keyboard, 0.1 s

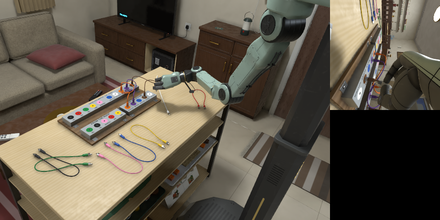R 16 812 1372, -71 53 47, -64 -20 -74, 0, tips 22 43 129, 24 68 131, 8 54 76, -14 52 67. Base. Camera 931, 5 58 81, 100 -9 0

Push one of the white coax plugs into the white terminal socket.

> a3 r1 w4 i3 q2 j1
